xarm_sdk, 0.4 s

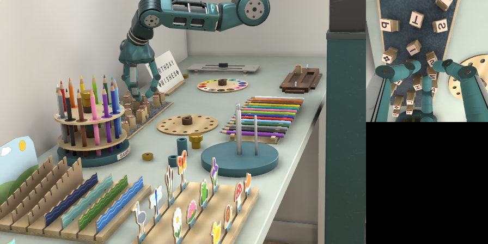R 439 113 67, -1 -2 -100, -91 42 0, 25, tips 0 -21 153, 18 10 152, -18 10 152. Base. Camera -179 1640 515, 30 -90 -31, -95 -29 -6
arm.set_servo_cartesian([439.2, 112.6, 67.1, 179.9, -1.0, -114.7])
arm.set_gripper_position(144)
arm.move_thumb(0.0, -21.2, 153.0)
arm.move_index(17.9, 10.3, 152.4)
arm.move_middle(-17.9, 10.3, 152.4)
base.move(0.0, 0.0, 0.0)

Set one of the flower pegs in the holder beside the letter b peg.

arm.set_servo_cartesian([487.1, 208.1, 63.1, 179.9, -0.4, -97.7])
arm.set_gripper_position(142)
arm.move_thumb(0.0, -20.5, 152.9)
arm.move_index(17.6, 10.0, 152.4)
arm.move_middle(-18.0, 10.3, 152.4)
